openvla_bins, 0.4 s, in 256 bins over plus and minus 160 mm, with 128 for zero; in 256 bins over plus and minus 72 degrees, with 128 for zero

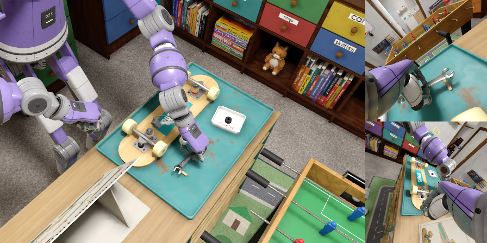R -273 20 950, -10 60 79, 91 -27 32, 0, tips 15 41 124, 24 50 125, 6 50 125, -10 41 61. L 29 116 1085, -9 60 79, -79 -53 31, 2, tips 18 -34 106, 18 -57 108, 7 -44 63, -10 -42 56. Base. Camera 967, 9 -60 -79

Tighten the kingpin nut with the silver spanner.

128 128 128 128 128 128 0 128 128 128 128 128 128 128 128 128 128 128 128 129 69 141 131 110 103 0 128 128 128 129 128 127 128 127 128 128 128 128 128 128 128
